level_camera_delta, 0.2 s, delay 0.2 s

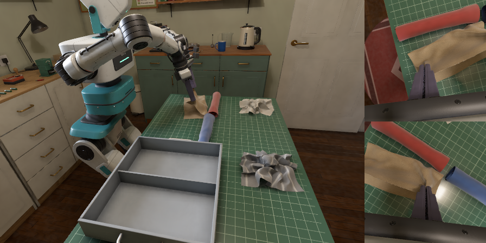R 33 412 949, 28 96 6, 19 0 -98, 2. L 47 412 1135, 27 96 -10, -33 0 -94, 2. Base. Camera 508, -3 50 87, 100 5 0

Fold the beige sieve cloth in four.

R479535499500495501501 L470535500501494502501 B500500500
